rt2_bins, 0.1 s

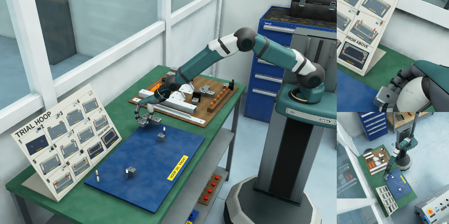R 402 -649 891, 36 0 -93, -1 -100 -1, 27, tips 16 26 124, 22 67 125, 4 68 125. Base. Camera 1433 14 1746, -74 -38 -55, -46 89 1

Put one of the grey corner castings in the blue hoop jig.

0 128 128 127 128 128 128 223 128 128 128 128 128 128 128 128 128 128 128 128
